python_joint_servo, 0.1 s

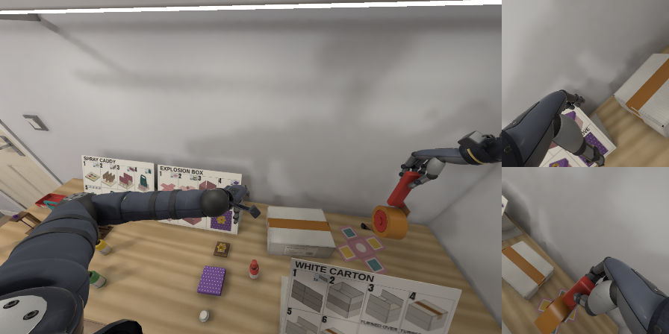R joints 89 58 -76 76 98 -70 -3, 621 -344 1215, -14 13 -98, 92 39 -8, 14, tips 22 31 124, 18 62 125, 4 58 125, -12 52 121, -27 55 109. L joints 58 52 -77 126 23 -75 74, 507 163 1058, 17 0 -99, -98 6 -17, 96, tips 15 12 123, 21 -106 124, 4 -106 126, -13 -107 122, -28 -105 102. Torso joints 847. Base. Camera 134 22 1570, 75 21 -63, 27 -96 0
right.servo_j([1.550, 1.014, -1.328, 1.326, 1.710, -1.230, -0.046])
right.gripper.move(0.014)
right.move_thumb(0.022, 0.031, 0.124)
right.move_index(0.018, 0.062, 0.125)
right.move_middle(0.004, 0.058, 0.125)
right.move_ring(-0.012, 0.052, 0.121)
right.move_little(-0.027, 0.055, 0.109)
left.servo_j([1.016, 0.913, -1.348, 2.206, 0.396, -1.316, 1.293])
left.gripper.move(0.096)
left.move_thumb(0.015, 0.012, 0.123)
left.move_index(0.021, -0.106, 0.124)
left.move_middle(0.004, -0.106, 0.126)
left.move_ring(-0.013, -0.107, 0.122)
left.move_little(-0.028, -0.105, 0.102)
torso.move(0.847)
base.move(0.000, 0.000, 0.000)

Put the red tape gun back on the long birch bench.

right.servo_j([1.543, 1.083, -1.340, 1.387, 1.635, -1.194, 0.117])
right.gripper.move(0.000)
right.move_thumb(0.019, 0.066, 0.108)
right.move_index(0.020, 0.039, 0.116)
right.move_middle(0.004, 0.050, 0.121)
left.servo_j([1.015, 0.914, -1.348, 2.207, 0.395, -1.316, 1.294])
left.move_index(0.021, -0.105, 0.124)
left.move_middle(0.004, -0.106, 0.125)
left.move_ring(-0.013, -0.106, 0.122)
base.move(0.000, 0.000, -0.001)
